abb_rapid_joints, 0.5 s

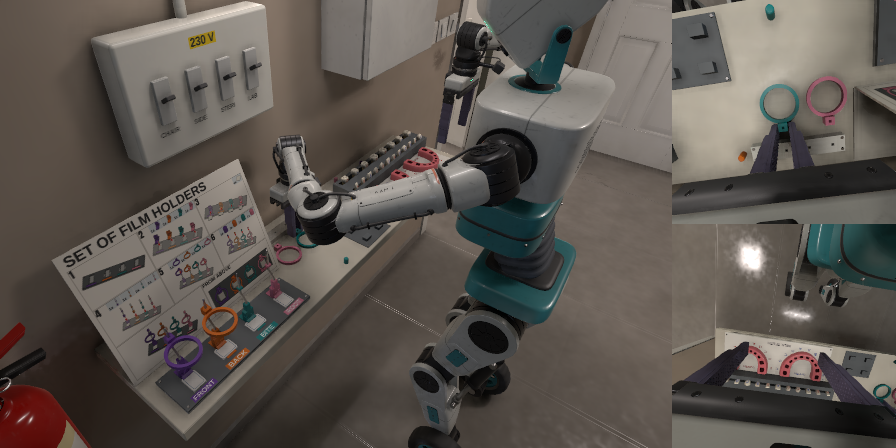R joints 99 57 -76 137 -71 101 -97, 290 -200 222, 0 0 -100, 0 100 0, 128. L joints 66 39 -73 82 71 -89 40, 525 238 15, 0 0 -100, 1 100 0, 19. Torso joints 380. Base. Camera -111 930 795, 45 -63 -63, -81 -59 2
T_ROB_R: MoveAbsJ [99.3,56.6,-76.4,136.9,-70.6,100.5,-97.3], vmax, fine, tool0;
T_ROB_R: g_MoveTo 128.0;
T_ROB_L: MoveAbsJ [66.2,38.5,-73.3,81.8,71.5,-88.6,40.4], vmax, fine, tool0;
T_ROB_L: g_MoveTo 19.0;
Set_torso [380.1];
Set_base [0.0,0.0,0.0];

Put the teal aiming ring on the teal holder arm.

T_ROB_R: MoveAbsJ [99.4,56.5,-76.4,136.9,-70.6,100.5,-97.2], vmax, fine, tool0;
T_ROB_L: MoveAbsJ [67.0,40.0,-72.5,84.1,72.3,-90.2,41.1], vmax, fine, tool0;
T_ROB_L: g_MoveTo 0.0;
Set_base [0.1,0.0,0.0];
